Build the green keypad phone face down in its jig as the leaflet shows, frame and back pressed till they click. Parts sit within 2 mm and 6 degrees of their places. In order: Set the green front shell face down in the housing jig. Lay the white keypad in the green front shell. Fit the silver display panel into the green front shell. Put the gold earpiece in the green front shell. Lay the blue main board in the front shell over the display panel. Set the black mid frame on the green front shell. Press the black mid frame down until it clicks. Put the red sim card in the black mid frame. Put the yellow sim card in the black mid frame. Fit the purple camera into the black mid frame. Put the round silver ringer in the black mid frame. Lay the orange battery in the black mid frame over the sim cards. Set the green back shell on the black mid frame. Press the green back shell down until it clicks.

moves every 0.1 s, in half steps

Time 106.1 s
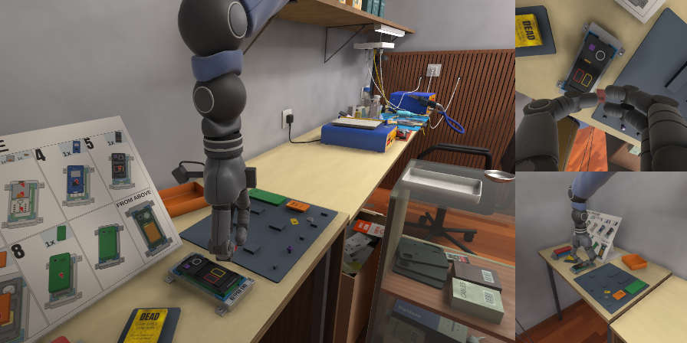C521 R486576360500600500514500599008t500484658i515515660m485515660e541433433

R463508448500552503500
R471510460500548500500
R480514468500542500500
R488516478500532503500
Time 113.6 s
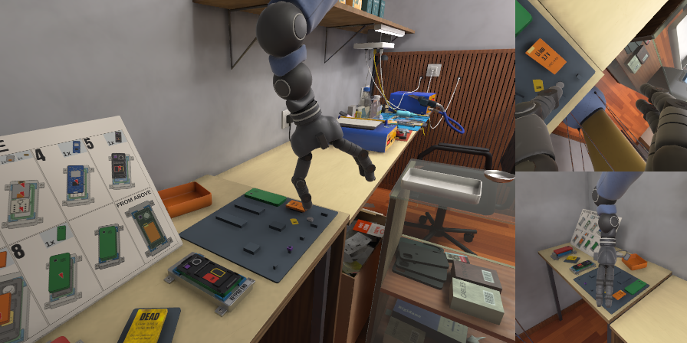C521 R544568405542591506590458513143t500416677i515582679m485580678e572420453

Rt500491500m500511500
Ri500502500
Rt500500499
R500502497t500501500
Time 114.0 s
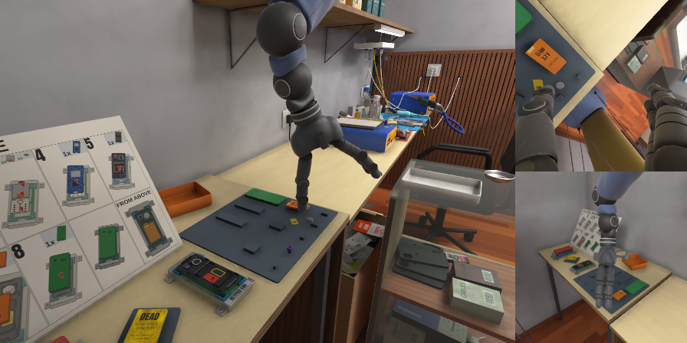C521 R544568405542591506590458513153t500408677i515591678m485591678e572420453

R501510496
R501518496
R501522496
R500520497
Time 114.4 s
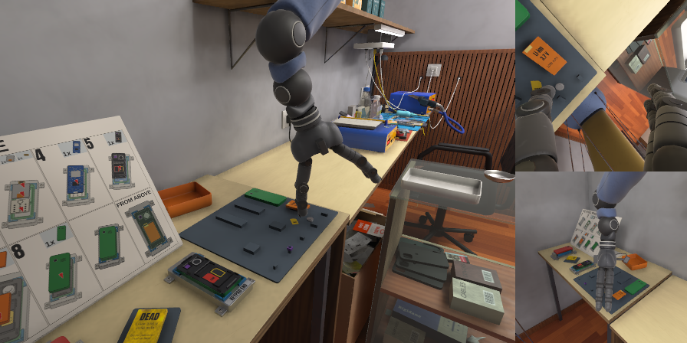C521 R545571404542591506590458513153t500408677i515591678m485591678e572423453

R500516497
R500510497
R500504497
R500500497
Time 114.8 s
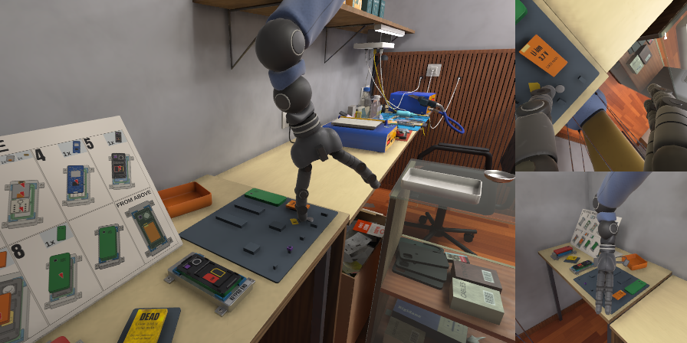C521 R545574404542591506590458513153t500408677i515591678m485591678e571426453

R500500497501500499500
hold
hold
Rt500500499
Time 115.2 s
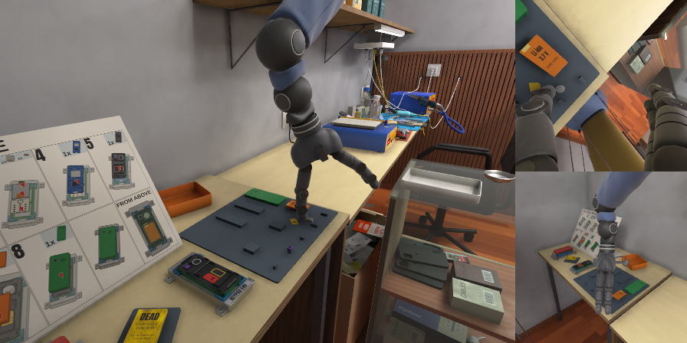C521 R544575404541591507590458513153t500408677i515591678m485591678e571426453

hold
Rt500499499
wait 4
R497498497
R496498496
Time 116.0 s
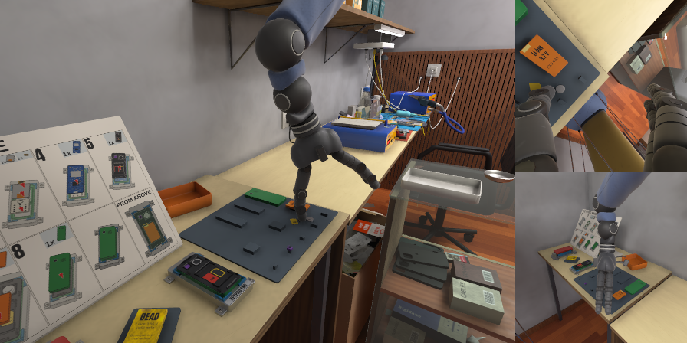C521 R544575404542591507590458513153t500408676i515591678m485591678e571426453

R494498492501506499500t500499501
R494498486500516500500
R495500482500522500500
R495500482500522500500
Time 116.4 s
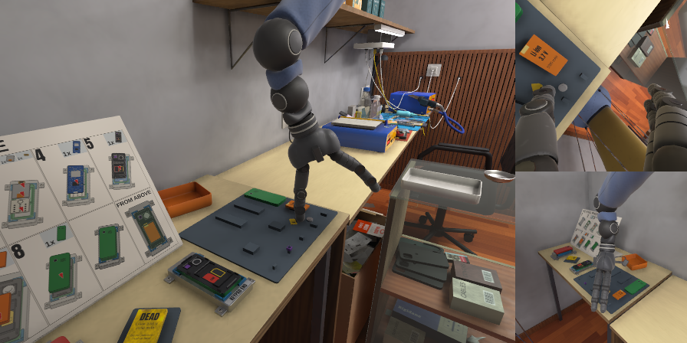C521 R543575402542591502591458503153t500408678i515591678m485591678e572427454

R496498480500522497500t500500499
R495498479500524497500e507512507
R495500479500526500500e512510508
R492500479500526500500t500499499e515514511
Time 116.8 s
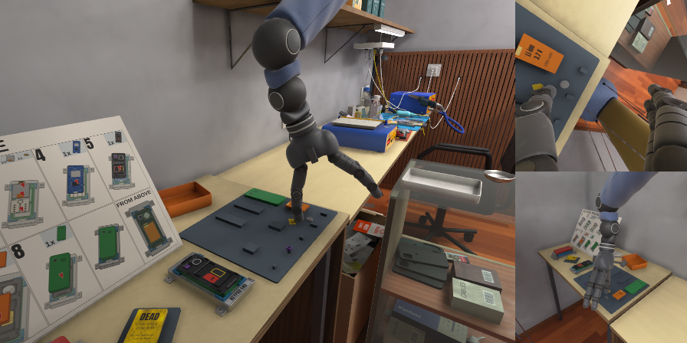C521 R542575398541591495590458487153t500409677i515591678m485591678e574429455

R492498479499526499500
R491498481499526499500
R489500482500526500500
R489500482500526500500
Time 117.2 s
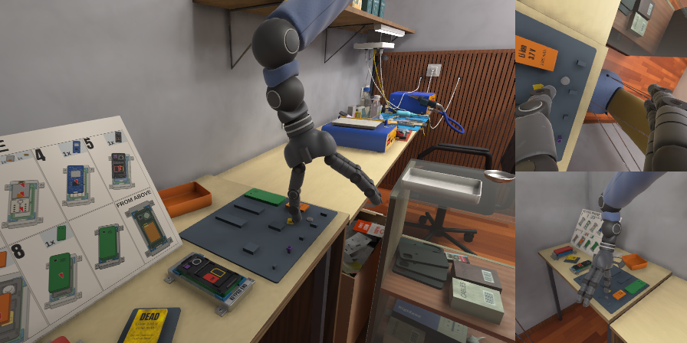C521 R540575394540591487586458470153t500409677i515591678m485591678e577432457

R489498482500526500500
R488498484499526499500
R486498485499526499500
R486500485500524500500t500499500
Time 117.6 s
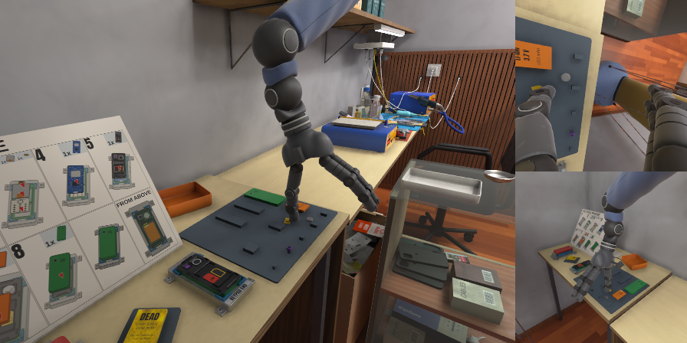C521 R537575391537591479578458454153t500409677i515591678m485591678e581436459

R491500486500520500500
R491498489500514500500
R493498493499510499500
R493500499
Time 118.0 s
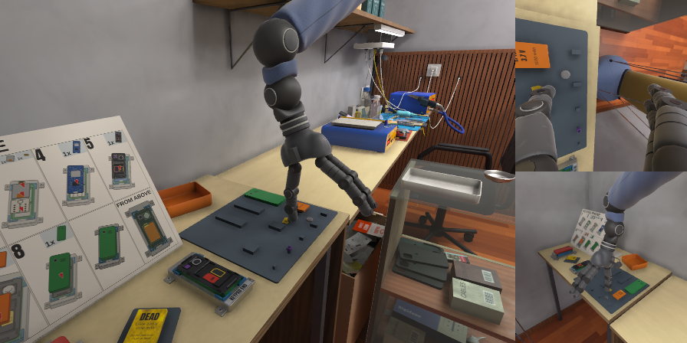C521 R535575389534591476574458447153t500408677i515591678m485591678e583438460

R496500502
R496500502
R496500502
R496500502t500497499
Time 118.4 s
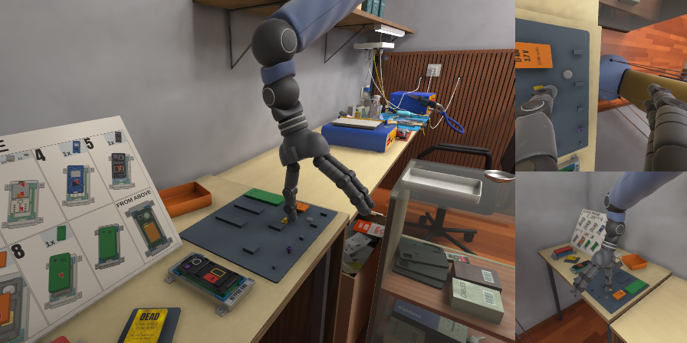C521 R534575390534591475574458447153t500411678i515591678m485591678e583438461

Rt500496498
Rt500495498
R501494499
R503486497t500495498
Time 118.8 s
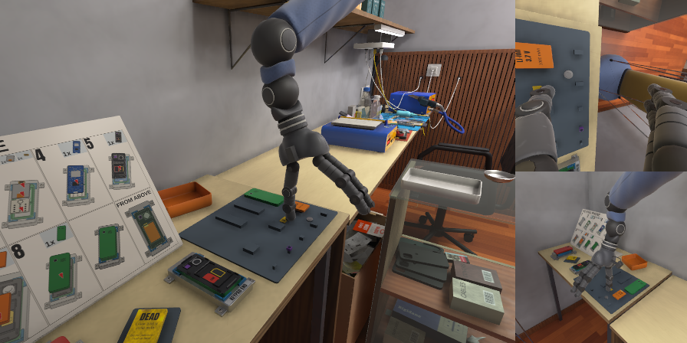C521 R534574390534591475574458447153t500407676i515591678m485591678e583438461

R503476497t500499499e501478499
R501468496t500501500e504476498
R500468497t500502501
R501476496
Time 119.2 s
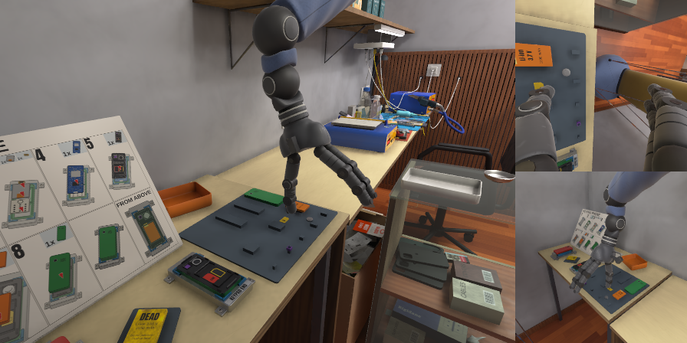C521 R535569390535591475574458447153t500407676i515591678m485591678e584434460

R499484499
hold
hold
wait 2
Rt500506500i500494500m500494500
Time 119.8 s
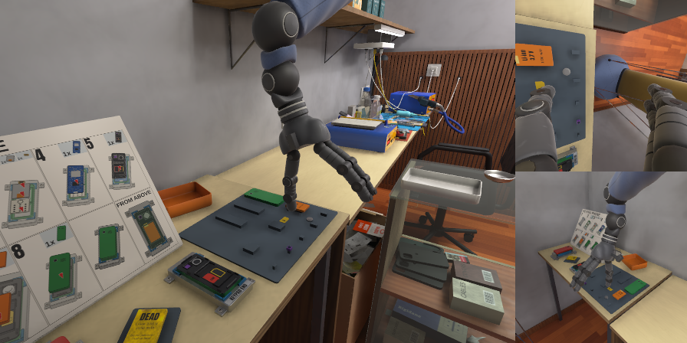C521 R534567390535591475574457447153t500408677i515591678m485591678e585433460

R500498497501500501500t500512500i500488500m500488500
R499498499
R497498500501498501500t500509499i500490499m500490499
R494500500503498503500t500507499i500490499m500490499
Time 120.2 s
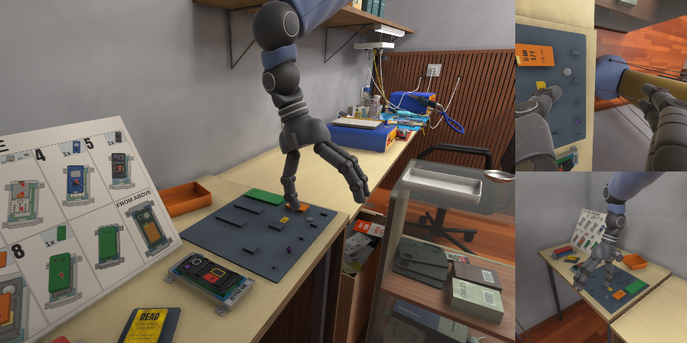C521 R534568390534591476574458447137t500420677i515579679m485579679e585433460

R493500502t500507500i500489500m500489500
R493500502502500504500t500506500i500488500m500488500
R493500502503500506500t500507500i500488500m500488500
R493502502503500506500t500507500i500488500m500488500
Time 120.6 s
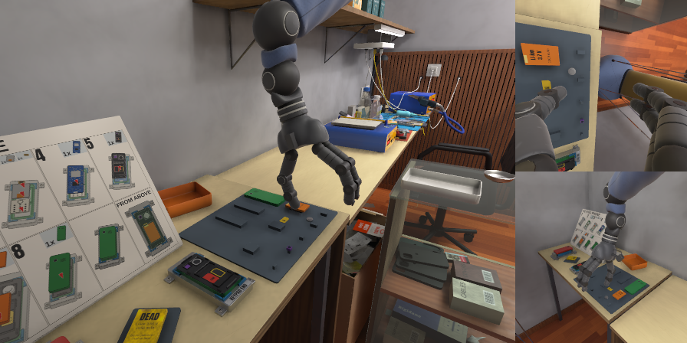C521 R533568391532592478575461447111t500429677i515563678m485563678e585433461

R490502502503498506500t500508500i500488500m500488500
R489502503503498506500t500508500i500488500m500488500
R489502503505498507500t500509500i500488496m500488496
R489502506505500507500t500509500i500488490m500488490
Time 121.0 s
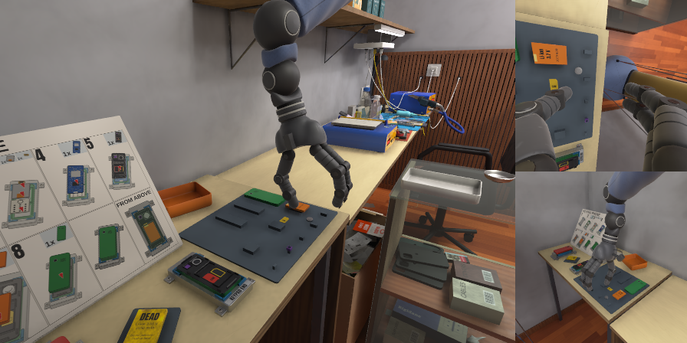C521 R530569392528594480578466447087t500439677i515548677m485548677e585433461

R488502505505500507500t500510500i500487484m500487484
R488502505505498507500t500509500i500488486m500488486
R488502505505498507500t500511494i500489492m500489492
R488502505506498508500t500512488i500490497m500490497
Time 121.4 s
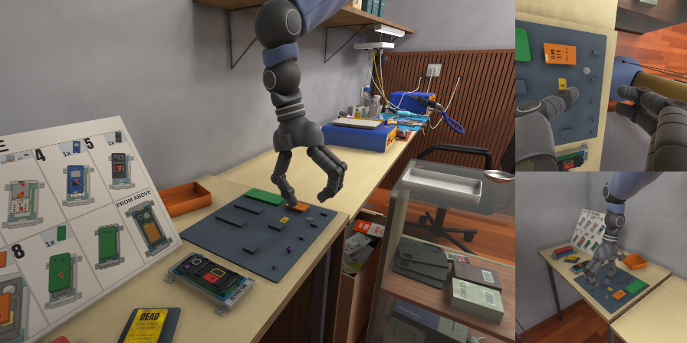C521 R528570394524596483580471447058t500451676i515532661m485532661e585432461

R488502505506498508500t500512484i500488499m500488499
R488504505506498508500t500512488i500488500m500488500
R486504506505500507500t500509493i500495500m500495500
R486504506505500507500t500507498i500496500m500496500
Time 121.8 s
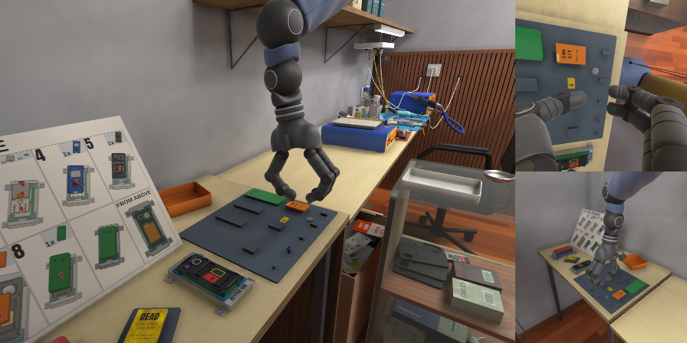C521 R525571396518597487581478447030t500467659i515519660m485519660e586433461

R486502506506498508500t500506500e501496501
R488502505506498508500t500505500m500498500e500496500
R486502504506498508500t500508500
R488506505505498507500
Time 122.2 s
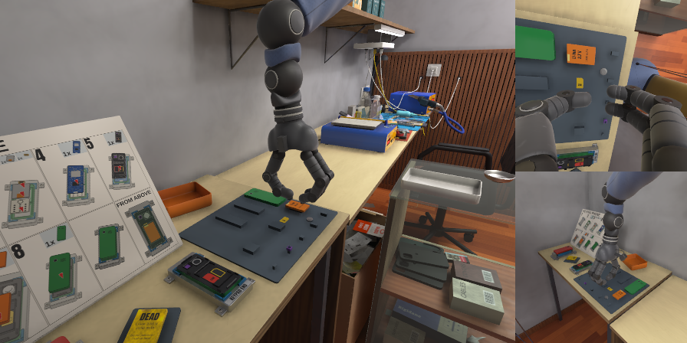C521 R522572398513599491583484447021t500474659i515518660m485518660e585432461

R486502506505498507500t500506500
R488502508505498507500t500500499i500499500m500499500
R488502505506498508500t500500499
R489504503506500508500t500501500
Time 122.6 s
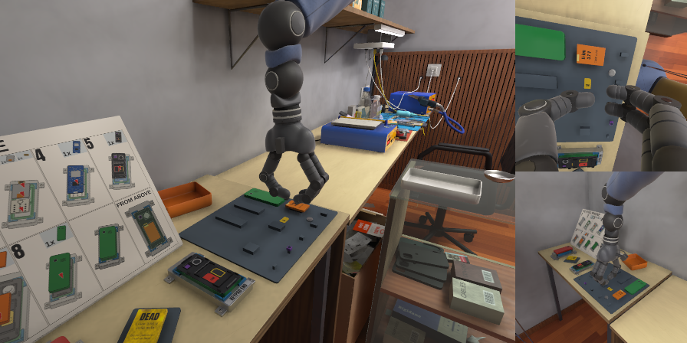C521 R519573400508600495585490448016t500478658i515517660m485517660e586432461

R489502503505500507500t500502500
R490502505503498506500i500499500
R489502503503498506500t500502500i500501500
R490502502503500506500i500501500
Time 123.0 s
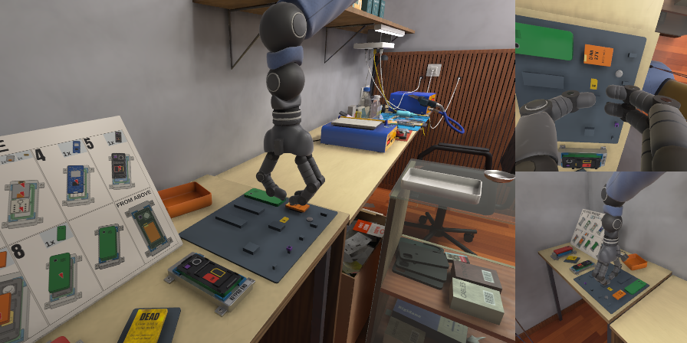C521 R516574401504600497585495448014t500480658i515516660m485517660e586433461

R492500503503500506500
R493500502504498504500
R494500500503498503500
R494500500503500503500
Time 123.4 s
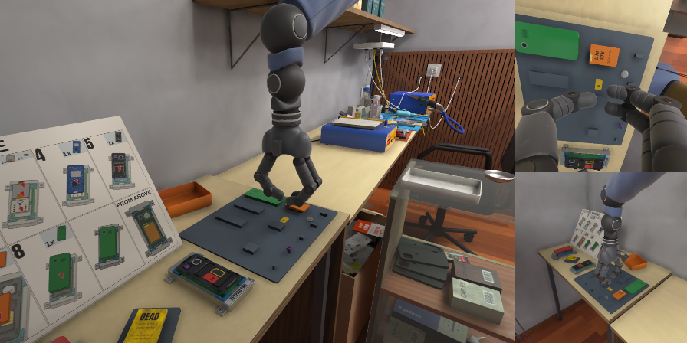C521 R515575402501600499586499449013t500481658i515517660m485517660e586433461

hold
R497498500501500501500
R499502499
R499520499
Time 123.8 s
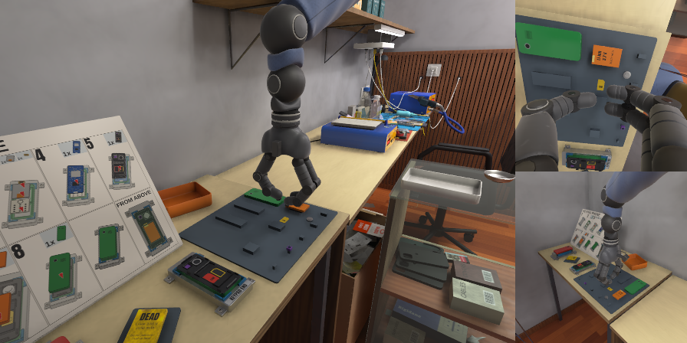C521 R514576403500600500586500449013t500481658i515517660m485517660e586433461

R500540497e496530502
R500542497e494532500
R500534497e494526500
R500524497
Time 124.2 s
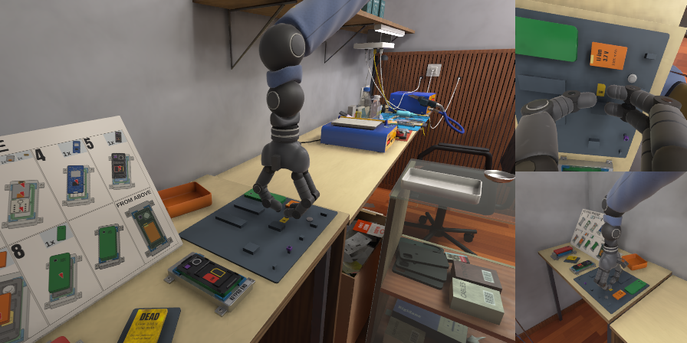C521 R514584403500600500586500449013t500481658i515517660m485517660e584439461

R500516497
R501510496
hold
hold
R500498497
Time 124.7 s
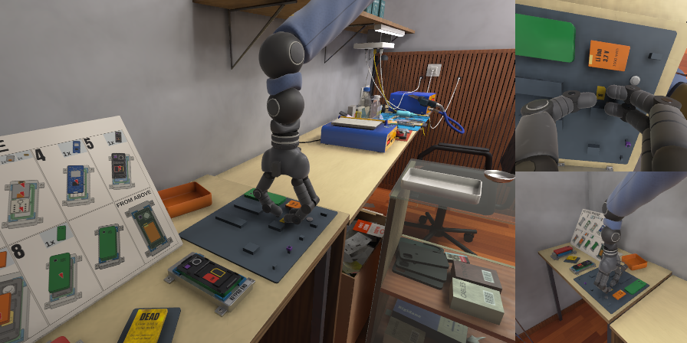C521 R514587402500600500586500449013t500482658i515517660m485517660e583441461

hold
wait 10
R501502499501500501500
R501506499501502501500
R501508499501504501500
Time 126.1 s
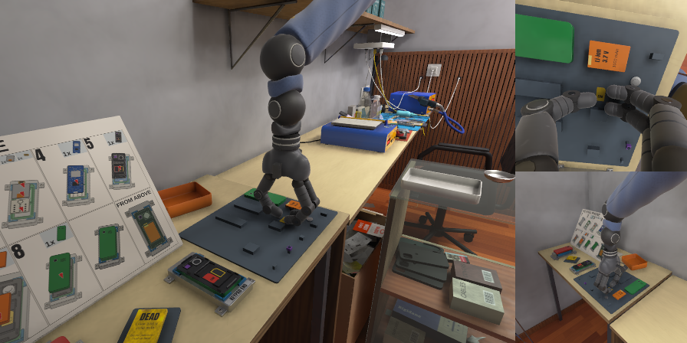C521 R514588403499600501585501448013t500482658i515517660m485517660e583442461

R500506500
R501504499
R500502497
Rm500501500
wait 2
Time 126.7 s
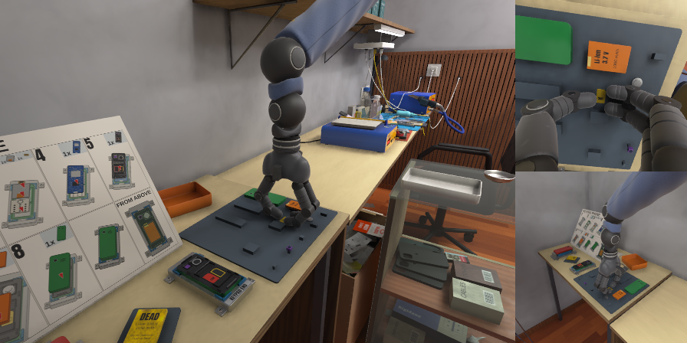C521 R514589403499600501585501447013t500481658i515517660m485517660e584443461

hold
Ri500499500
hold
Ri500499501m500501501
hold
Rt500504500i500496500m500497500
R500500497t500502500i500499500m500499500
Rt500502499i500499499m500499499
Rt500501499i500499499m500499499
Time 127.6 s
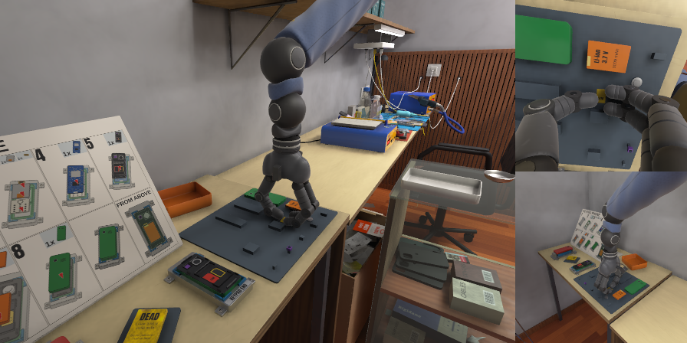C521 R514589403499600501585501447009t500484658i515515660m485516660e583443461

Ri500499500
Rm500499500
hold
hold
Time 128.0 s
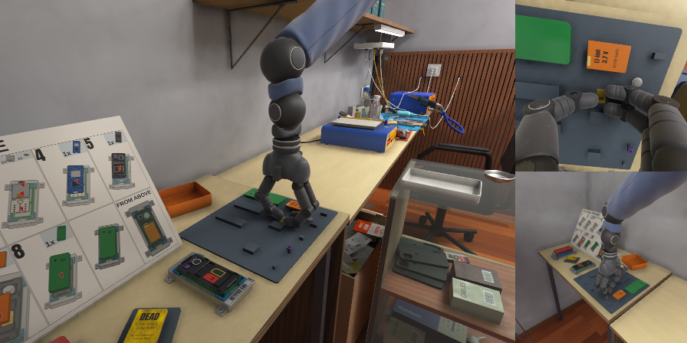C521 R514589403499600501585501447009t500484658i515515660m485515659e583443461

hold
hold
hold
R500498497
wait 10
R500496497
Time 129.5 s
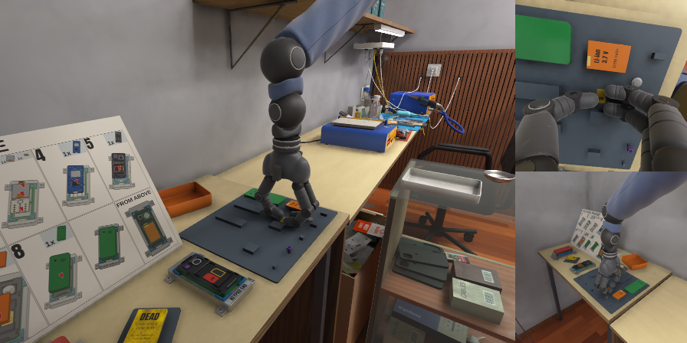C521 R514589403499600501585501447009t500484658i515515660m485515659e583443461

R500494497
R500488497m500499500
R498482496500498500500
R495474493500492500500
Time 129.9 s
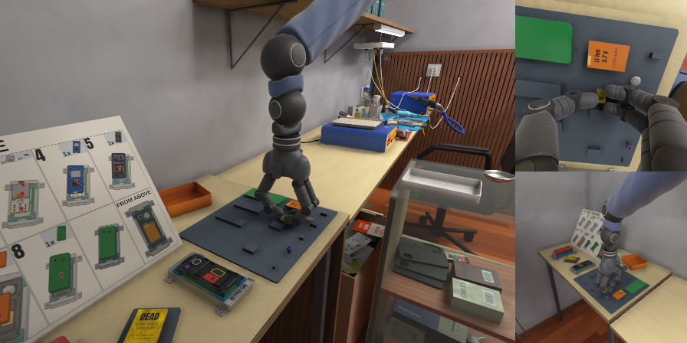C521 R514587402499600501585501447009t500484658i515515660m485515660e584442461

R491468486500486500500
R485462475501478499500
R477462463501470499500e465470482
R468468449501460499500e451470474
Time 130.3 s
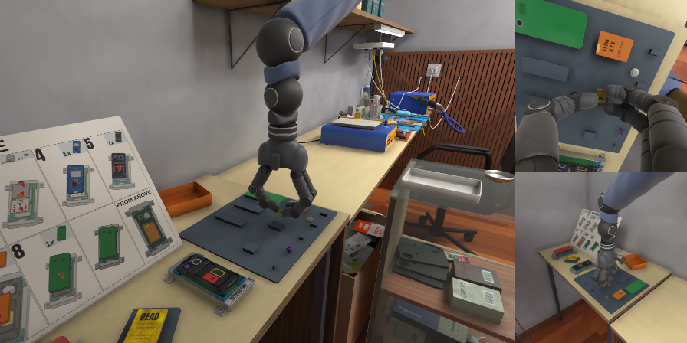C521 R511580398499600501592501461009t500484658i515515660m485515660e579436459

R460474440500454500500e439476466
R457482434500450500500
R454486432500446500500
R455494430499446499500
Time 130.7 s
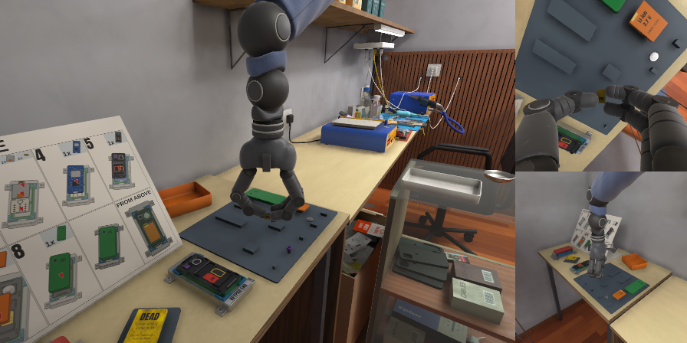C521 R503576385499600501600501496009t500484658i515515660m485515660e565432451

R454494429500446500500i500499499
R454498429500446500500e431492451
R455498430500448500500e432490447
R455500430500448500500
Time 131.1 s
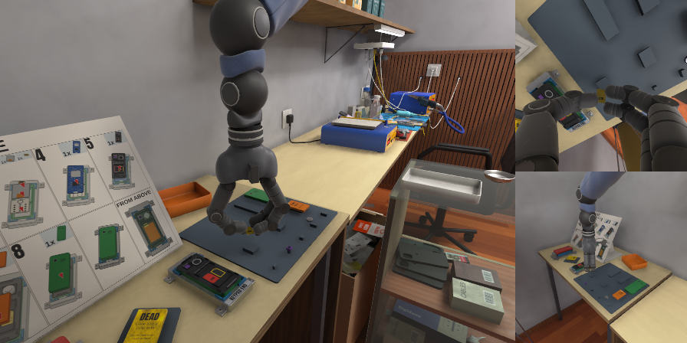C521 R493576371500600501594500535009t500484658i515515660m485515660e550429440

R456502433500448500500
R460504440500448500500
R466508448500452500500
R474512457500458500500
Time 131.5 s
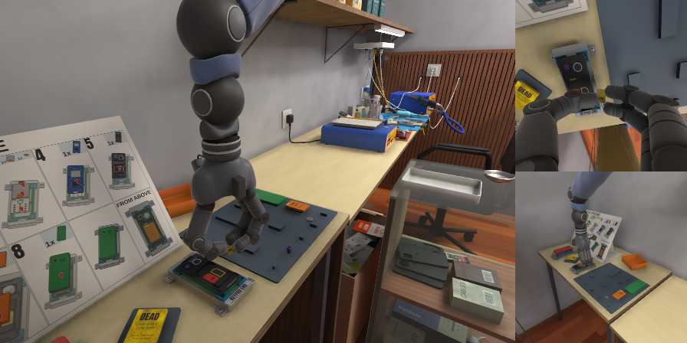C521 R485577359500600501577500564009t500484658i515515660m485515660e538429429

R478514464499464501500
R486514477499474501500
R492512488500482500500
R497508494500490500500
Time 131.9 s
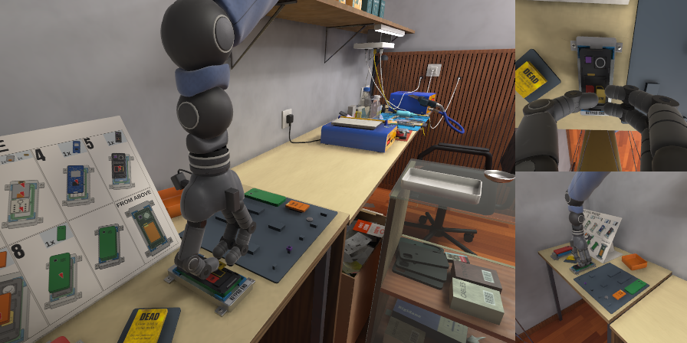C521 R481580353500600500560500580009t500484658i515515660m485515660e533430424

R498506496
R500502497500498500500
hold
hold
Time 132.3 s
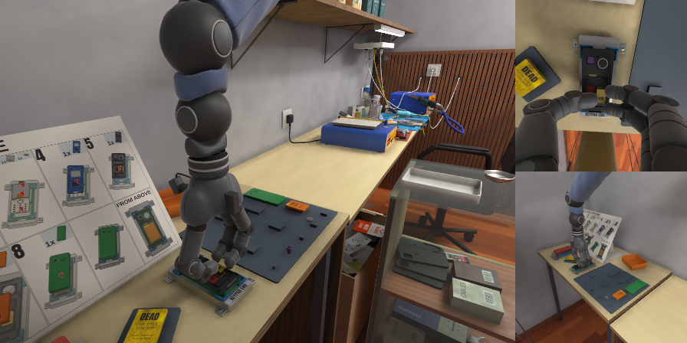C521 R481582353500600500557500582009t500484658i515515660m485515660e533431423

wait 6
R500500497e499498499
R500502497501500501500
R500504497
hold
